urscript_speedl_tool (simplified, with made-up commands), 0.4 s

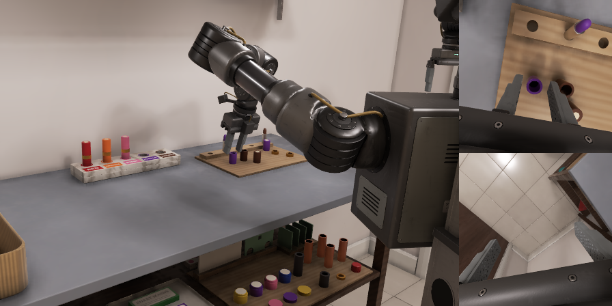R 689 197 1475, 0 100 0, -98 0 -17, 110. L 31 405 1400, -19 95 23, 78 0 63, 38. Base. Camera 460, 1 29 96, 100 -5 0

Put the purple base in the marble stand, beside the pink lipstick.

right: speedl(in_tool([0.000, 0.000, 0.000, 0.00, 0.00, 0.00]), a=5)
right: rq_move(0)
left: speedl(in_tool([-0.008, 0.000, 0.024, 0.00, 0.00, 0.00]), a=5)
left: rq_move(167)
set_base([0.000, 0.000, 0.000])
